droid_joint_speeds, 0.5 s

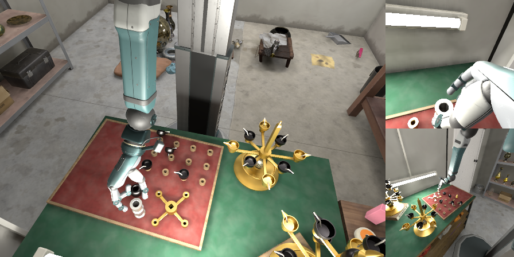R joints 0 99 68 -33 46, 672 40 100, 30 44 -85, 82 -57 -1, 29, tips 15 17 125, 15 77 125, 7 44 74. Torso joints 970. Base. Camera 844 251 700, -61 -19 -77, -33 94 3

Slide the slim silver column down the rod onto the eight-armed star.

[-0.01, 0.19, -0.24, 0.05, -0.01, 0.70, 0.000, 0.000, 0.000, 0.000, 0.000, 0.000, 0.000, 0.000, 0.000, 0.000, 0.000, 0.000, 0.000]
